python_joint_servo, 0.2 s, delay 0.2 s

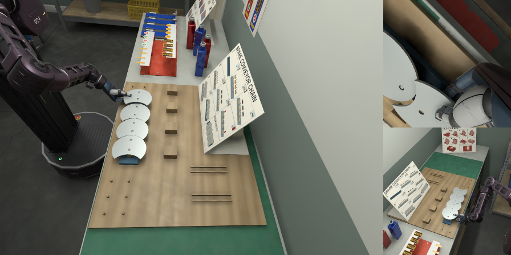R joints 69 52 -121 122 -6 -74 -71, 475 -202 884, 100 -4 -1, -1 -9 -100, 0, tips 13 35 104, 19 45 105, 6 44 105, -8 36 47, -19 36 42. Torso joints 704. Base. Camera 669 -872 1527, 11 61 -78, 99 -4 11
arm.servo_j([1.210, 0.899, -2.108, 2.136, -0.110, -1.294, -1.248])
arm.gripper.move(0.000)
arm.move_thumb(0.013, 0.035, 0.104)
arm.move_index(0.019, 0.045, 0.105)
arm.move_middle(0.006, 0.044, 0.105)
arm.move_ring(-0.008, 0.036, 0.047)
arm.move_little(-0.019, 0.036, 0.042)
torso.move(0.704)
base.move(0.000, 0.000, 0.000)

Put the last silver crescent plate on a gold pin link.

arm.servo_j([1.215, 0.903, -2.106, 2.145, -0.109, -1.299, -1.252])
arm.move_thumb(0.019, 0.077, 0.071)
arm.move_index(0.014, 0.022, 0.092)
arm.move_middle(0.002, 0.023, 0.091)
arm.move_little(-0.018, 0.036, 0.042)
